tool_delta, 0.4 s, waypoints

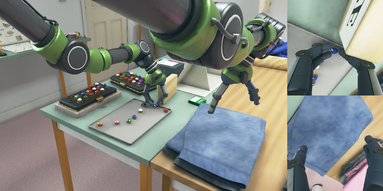R 281 344 670, 12 98 15, 97 -15 20, 126, tips 0 -75 146, 12 74 147, -12 74 147. L 48 472 950, 0 100 0, 97 0 -26, 14, tips 0 16 144, 12 -16 146, -12 -15 146. Camera 503, 0 42 91, 100 1 0

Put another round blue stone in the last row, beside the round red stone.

R500500499 L497490502500500501499t500501501i500500501m500500501
